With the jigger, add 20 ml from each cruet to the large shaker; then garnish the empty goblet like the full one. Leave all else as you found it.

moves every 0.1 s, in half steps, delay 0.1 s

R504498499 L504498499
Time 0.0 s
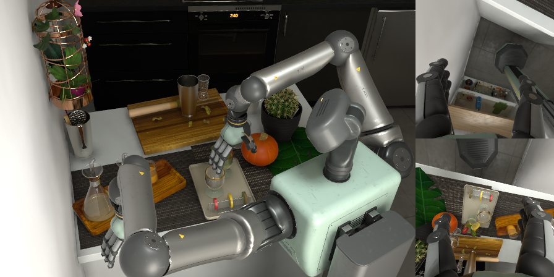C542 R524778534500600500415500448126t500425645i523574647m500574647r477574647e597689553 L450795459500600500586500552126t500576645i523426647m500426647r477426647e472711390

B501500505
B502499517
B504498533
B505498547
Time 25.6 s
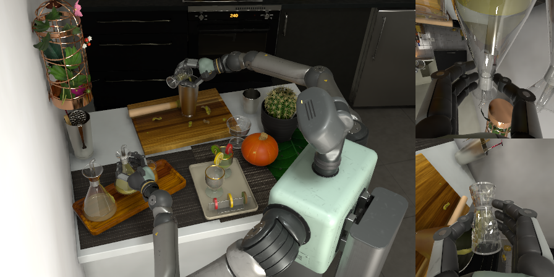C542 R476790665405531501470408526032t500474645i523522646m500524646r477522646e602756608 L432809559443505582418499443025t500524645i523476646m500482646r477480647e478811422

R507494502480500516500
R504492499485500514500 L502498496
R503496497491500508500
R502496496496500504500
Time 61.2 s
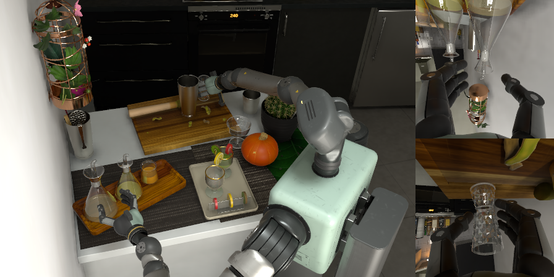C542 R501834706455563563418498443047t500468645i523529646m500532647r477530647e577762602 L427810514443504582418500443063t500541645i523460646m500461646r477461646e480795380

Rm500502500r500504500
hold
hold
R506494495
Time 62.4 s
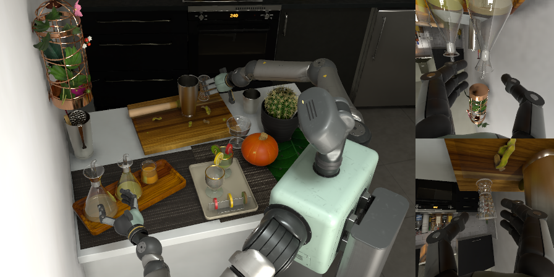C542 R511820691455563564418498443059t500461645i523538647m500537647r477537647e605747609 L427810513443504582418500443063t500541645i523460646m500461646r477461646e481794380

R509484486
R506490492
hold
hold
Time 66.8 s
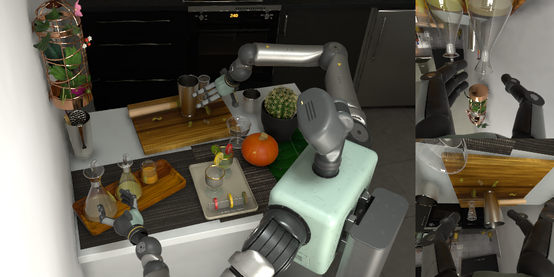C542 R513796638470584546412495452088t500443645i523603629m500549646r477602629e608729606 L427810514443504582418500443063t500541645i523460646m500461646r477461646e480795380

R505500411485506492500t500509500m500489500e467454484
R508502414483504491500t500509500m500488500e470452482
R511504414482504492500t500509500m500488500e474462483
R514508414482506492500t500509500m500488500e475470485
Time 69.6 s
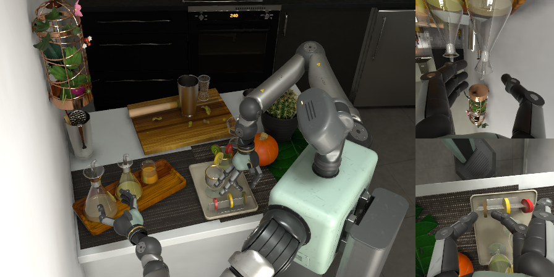C542 R537828550505598480403500476023t500478644i523596635m500519647r477603629e589728604 L427810514443504582418500443063t500541645i523460646m500461646r477461646e480795380

hold
R503498500
hold
R504500502
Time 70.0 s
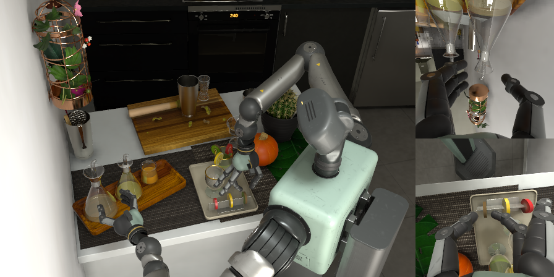C542 R537828550505598480403500476023t500478644i523596635m500519647r477603629e589728604 L427810514443504582418500443063t500541645i523460646m500461646r477461646e480795380

hold
hold
R503498500
hold
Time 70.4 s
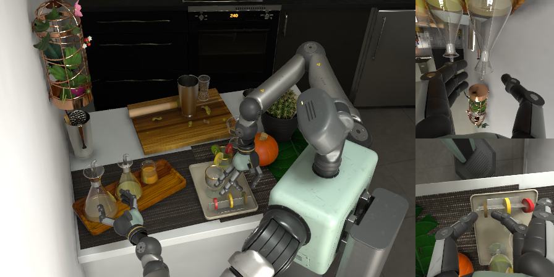C542 R538828550505598480403500476023t500478644i523596635m500519647r477603629e589728604 L427810514443504582418500443063t500541645i523460646m500461646r477461646e480795380

R503500500
R501510501
R501522504
R501530504
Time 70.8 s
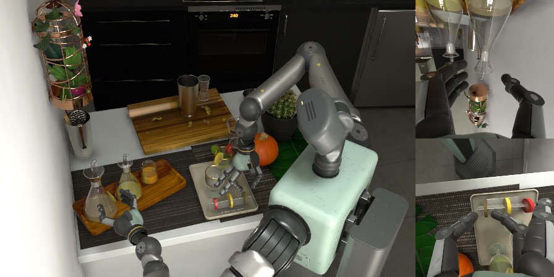C542 R538829550505598480403500476023t500478644i523596635m500519647r477603629e589729604 L427810514443504582418500443063t500541645i523460646m500461646r477461646e480795380

R501530501
R501526501
R503522500
R501514499
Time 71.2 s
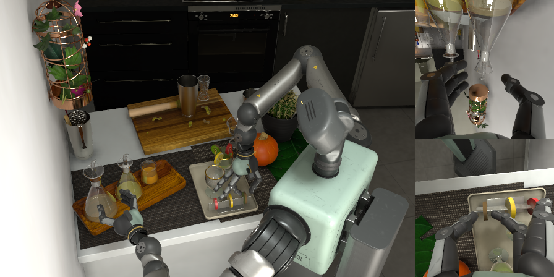C542 R537835551506598480403501476023t500478644i523596635m500519647r477603629e587732604 L426810514443504582418500443063t500541645i523460646m500461646r477461646e480795380

R503510497
hold
hold
Ri500507494m500498500
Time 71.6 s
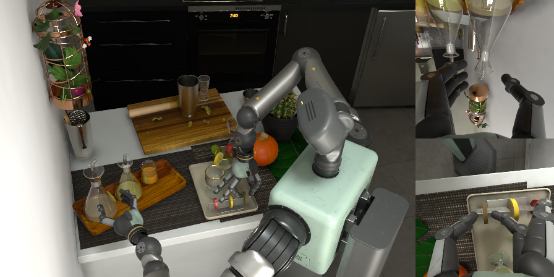C542 R537838551505598480403500475023t500478644i523596635m500519647r477603629e587734605 L427810514443504582418500443063t500541645i523460646m500461646r477461646e480795380

Rt500504500m500495500
Rm500495500
Rm500495500
Rt500504501m500495500
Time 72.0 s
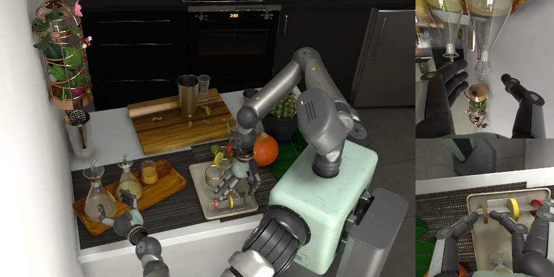C542 R537838551505598480403500476018t500481644i523600632m500516647r477603629e587734605 L427810514443504582418500443063t500541645i523460646m500461646r477461646e480795380

Rt500504501m500495500
Rt500504500m500495500
Rt500506500m500494500
Rt500506500m500494500
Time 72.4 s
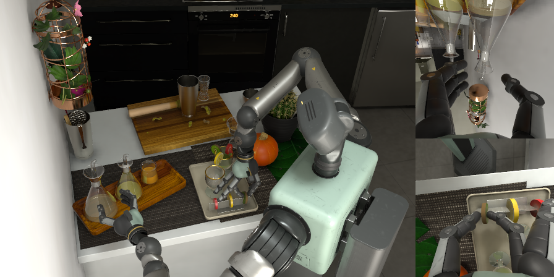C542 R537838551505598480403500476008t500485645i523600631m500510647r477603629e587734605 L427810514443504582418500443063t500541645i523460646m500461646r477461646e480795380

Rt500501500m500498499
Rt500503498i500501499m500493496r500498502
Rt500506497i500497502m500489494r500494505
Ri500494505
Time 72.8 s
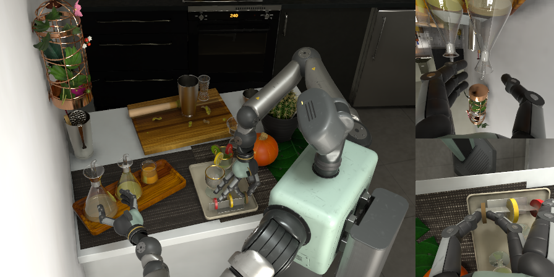C542 R537838551505598480403500476005t500486646i523600631m500509647r477602629e587734605 L427810514443504582418500443063t500541645i523460646m500461646r477461646e480795380

R503490500t500507497i500493505r500494505e501488499
R503478500i500495504m500490496r500494505
R501462499500498500500i500496502r500494505
R500450500r500493505
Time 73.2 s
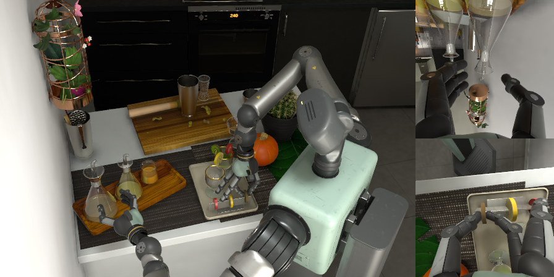C542 R537836551505598480403500476003t500487645i523590639m500508646r477596635e587732604 L426810514443504582418500443063t500541645i523460646m500461646r477461646e480795380

R497444503500492500500
R491444505500484500500
R481442509500476500500i500503498r500498501
R477444513500468500500e480458481
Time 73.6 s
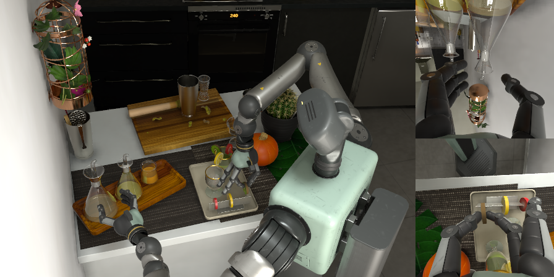C542 R536825552506598480405500469003t500487645i523585643m500508647r477589640e589726603 L427810514443504582418500443063t500541645i523460646m500461646r477461646e480795380

R467450517500464500500r500497501e471458478
R461456520500464500500r500497502e463464474
R452466525500464500500r500496502
R445472532500466500500r500496502
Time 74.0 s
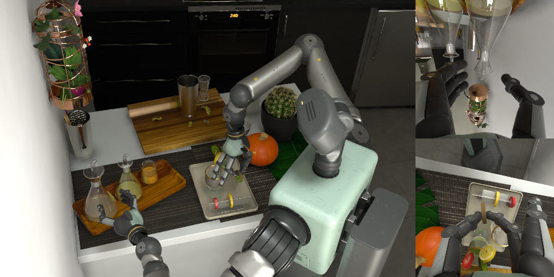C542 R529814555511598482416500446003t500487645i523585643m500508647r477586642e585718599 L427810514443504582418500443063t500541645i523460646m500461646r477461646e480795380

R439480534501466499500
R433484537501466499500r500497501
R432486535501468501500e435480456
R436486534501470501500r500497501
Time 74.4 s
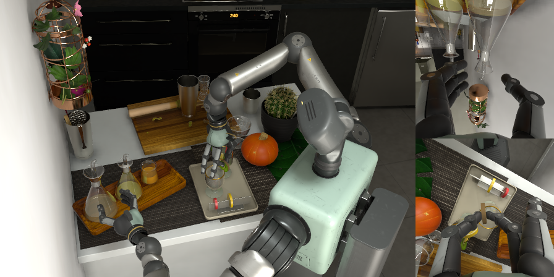C542 R516809563516598485432500426003t500487645i523585643m500508647r477581644e573713592 L427810514443504582418500443063t500541645i523460646m500461646r477461646e480795380

R449492530501474501500
R465504521501480501500
R484516512
R496522504500496500500
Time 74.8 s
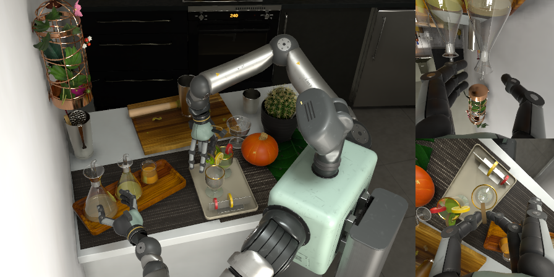C542 R504808569518598489447500415003t500487645i523585643m500508647r477578645e562711585 L426810513443504582418500443063t500541645i523460646m500461646r477461646e480795380

R504518502
R506508500
hold
R503500500
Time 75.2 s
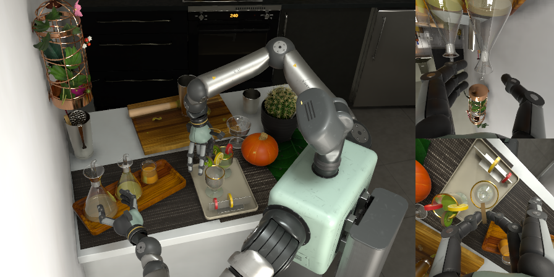C542 R503811570518598489449500414003t500487645i523585643m500508647r477578645e560713585 L426810514443504582418500443063t500541645i523460646m500461646r477461646e480795380

hold
hold
R500508497500502500500
R499518496500504500500
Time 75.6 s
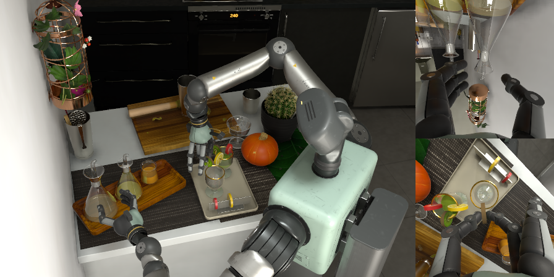C542 R503811570518598489449500414003t500487645i523585642m500508647r477578645e560713585 L426810513443504582418500443063t500541645i523460646m500461646r477461646e480795380

R500524497500504500500
R501524499
R503524500 L503498500
R503524500
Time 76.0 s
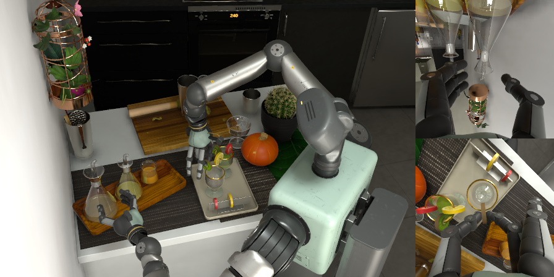C542 R502816569518598489447500415003t500487645i523585642m500508647r477578645e559716585 L426810514443504582418500443063t500541645i523460646m500461646r477461646e480795380

R503520500
R503514500t500505499i500503498m500492497
R503508500t500502499i500501499m500497499
Rt500499500i500501500m500501500
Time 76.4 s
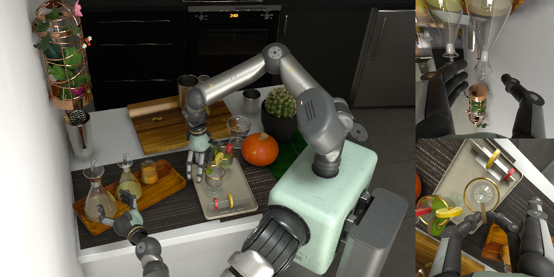C542 R502821569518598489447500415004t500487645i523585642m500508647r477578645e557719586 L426810514443504582418500443063t500541645i523460646m500461646r477461646e480795380

hold
Rt500499500i500502499m500501500
Rt500499500m500501500
Rt500497500i500502499m500504500r500503499
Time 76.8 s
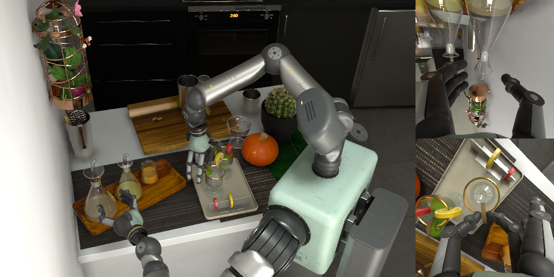C542 R502821569518598489447500415007t500486645i523585642m500510647r477578645e557719586 L426810513443504582418500443063t500541645i523460646m500461646r477461646e480795380

Rt500493500i500507496m500508500r500510495
Rt500492500i500507495m500509500r500514492
Rt500495500i500511492r500514492
Rt500499500i500508494r500513491
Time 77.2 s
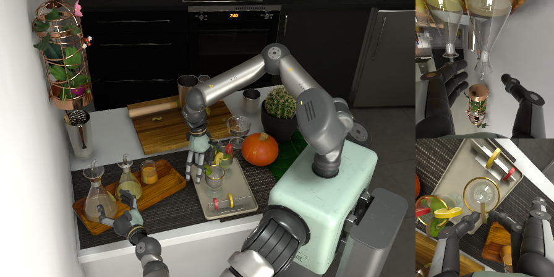C542 R502821569518598489447500415018t500480645i523590640m500516647r477587641e557720586 L426810513443504582418500443063t500541645i523460646m500461646r477461646e480795380

Rr500510492
R503494500i500504496
R503476500i500504496r500504496
R504460499i500505495e507474493
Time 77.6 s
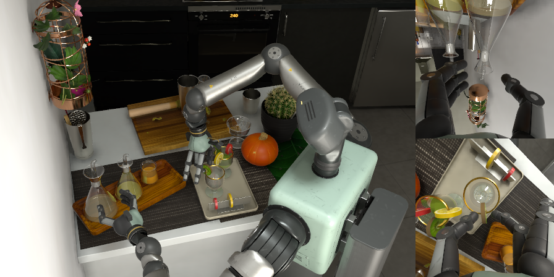C542 R502821569518598489447500415023t500479645i523597634m500520647r477600631e557719586 L426810513443504582418500443063t500541645i523460646m500461646r477461646e480795380

R512460492501506501500e514474498
R520472487501514501500i500503498
R529486479503524503500
R534500472504530504500
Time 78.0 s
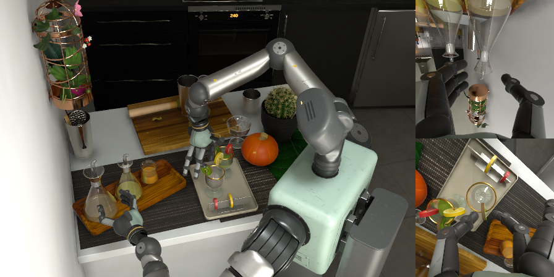C542 R504814567517598489443500418023t500479645i523602629m500520647r477602629e561715586 L426810513443504582418500443063t500541645i523460646m500461646r477461646e480795380

R538508465503534503500
R540510463503536503500
R540510463506536503500
R541510462506536503500
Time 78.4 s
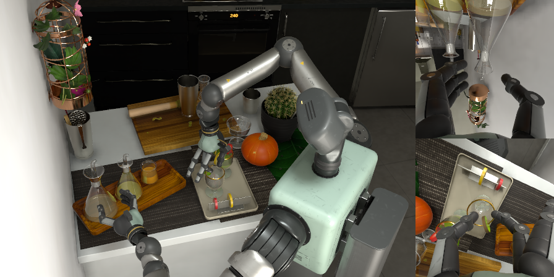C542 R511815560511599488424501435023t500479645i523603629m500520647r477602629e569717592 L426810514443504582418500443063t500541645i523460646m500461646r477461646e480795380

R540510463504536504500e523510517
R540510463504536504500e521508514
R538512465503534503500e515510511
R535516470503530503500
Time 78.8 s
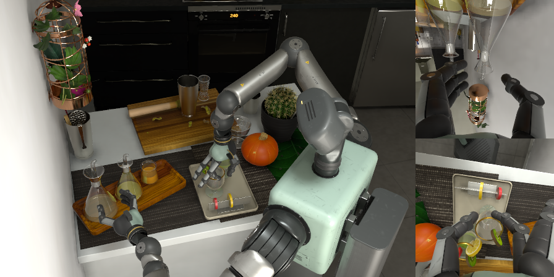C542 R519818552505599490410501457023t500479645i523603629m500520647r477602629e574719596 L426810514443504582418500443063t500541645i523460646m500461646r477461646e480795380

R528522477503524503500
R518528484501516501500
R509534492
R506534497
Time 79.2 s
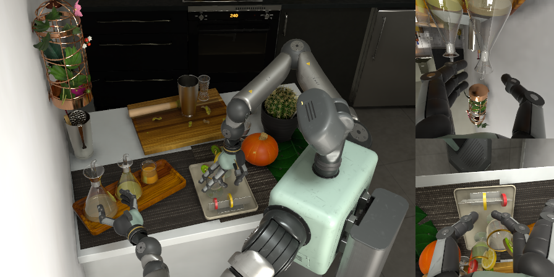C542 R524822547502600492403500474023t500479645i523603629m500520647r477602629e575723597 L427810514443504582418500443063t500541645i523460646m500461646r477461646e480795380

R503524500
R503510500
hold
hold
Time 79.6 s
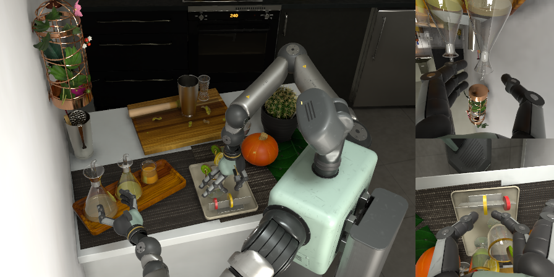C542 R524828547502600492403500475023t500479645i523603629m500520647r477602629e573726598 L426810514443504582418500443063t500541645i523460646m500461646r477461646e480795380

hold
hold
R500516500
R500534500
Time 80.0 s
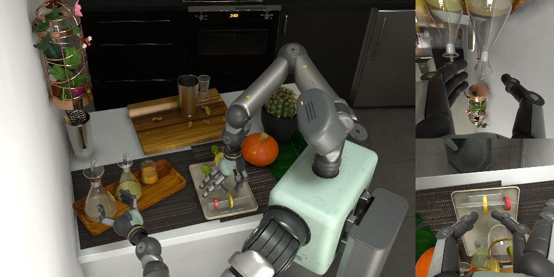C542 R524828547502600492403500475023t500479645i523603629m500520647r477602629e573726598 L426810513443504582418500443063t500541645i523460646m500461646r477461646e480795380

R501540499
R501534499e487514498
R503524500e490510498
R503516500
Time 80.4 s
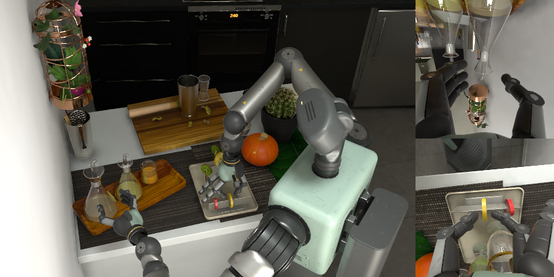C542 R524836547502600492403500475023t500479645i523603629m500520647r477602629e570730598 L426810514443504582418500443063t500541645i523460646m500461646r477461646e480795380

hold
hold
Rt500502500m500497500
Rt500506500m500494500
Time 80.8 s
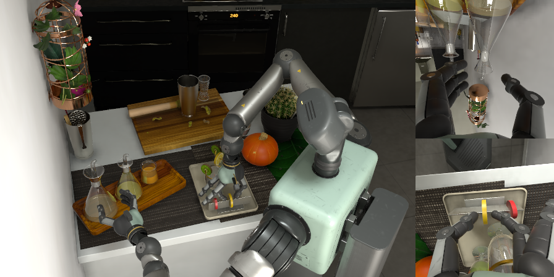C542 R524838547502600492403500475023t500479645i523603629m500520647r477602629e570732598 L426810514443504582418500443063t500541645i523460646m500461646r477461646e480795380

hold
Rt500506500m500494500
Rt500506500m500494500
Rt500506500m500494500
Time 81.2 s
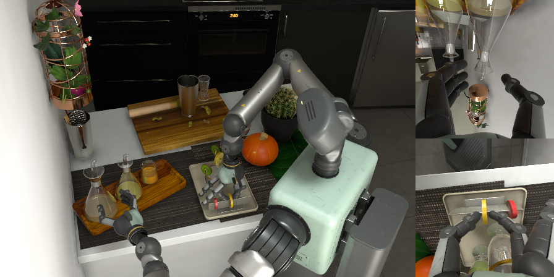C542 R524838547502600492403500475012t500484645i523603629m500514647r477602629e570732598 L426810514443504582418500443063t500541645i523460646m500461646r477461646e480795380

R503500500t500506500m500494500
Rt500502499m500496498
Rt500504498i500498501m500491496r500499502
Rt500506497i500494505m500488494r500496504
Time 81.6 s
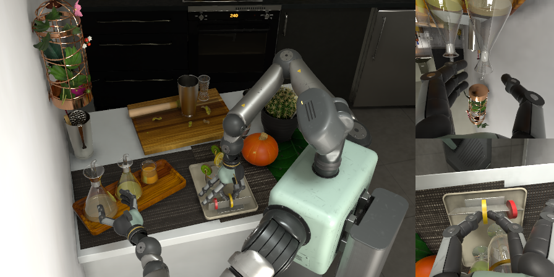C542 R524838547502600492403500475005t500488646i523603629m500511648r477602629e570732598 L426810514443504582418500443063t500541645i523460646m500461646r477461646e480795380

R503498500i500494505m500489495r500494505
R503488500t500507497i500494505m500489495r500494505
R503474500i500494505r500494505
R501460499i500493505r500494505
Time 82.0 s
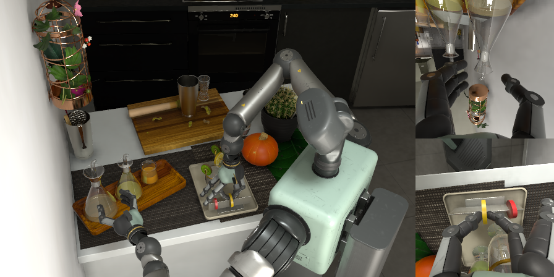C542 R524837547502600492403500475003t500489645i523597634m500510647r477597634e570731598 L426810514443504582418500443063t500541645i523460646m500461646r477461646e480795380

R499450496500502500500i500493505r500493505
R491452487500506500500
R477458475500510500500i500495503
R465466465500516500500i500497502r500496503e463476472
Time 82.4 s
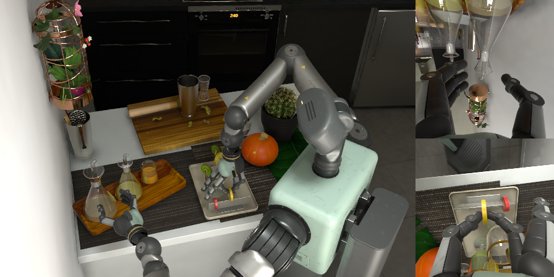C542 R523828546502600492403500477003t500489645i523589640m500510647r477590639e572726597 L427810514443504582418500443063t500541645i523460646m500461646r477461646e480795380

R456472461500522500500i500497501r500495503
R460474477500528500500i500498501r500497502
R469472499500532500500i500498501r500500499
R479466525500536500500i500496502r500500499
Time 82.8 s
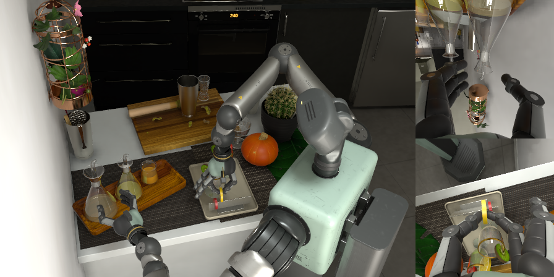C542 R514821539501600492400500492003t500489645i523585642m500510647r477585642e564722592 L426811513443504582418500443063t500541645i523460646m500461646r477461646e480795380

R486464540499536501500i500497502r500499501
R487464548499538501500i500497501r500495503
R488466546500538500500r500496502
R485464546500538500500r500501499
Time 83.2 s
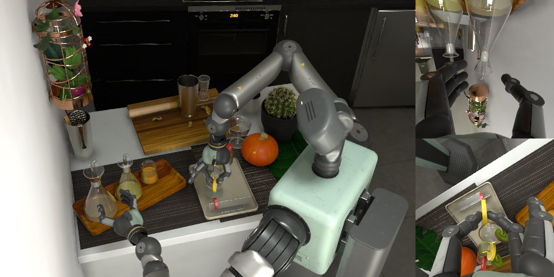C542 R509814546498600491402500520003t500489645i523582644m500510647r477585643e569721594 L427810514443504582418500443063t500541645i523460646m500461646r477461646e480795380

R487466545500536500500i500497501r500500499e518484502
R490478536500530500500r500498501e511490500
R495494524501522499500
R499510514r500496502
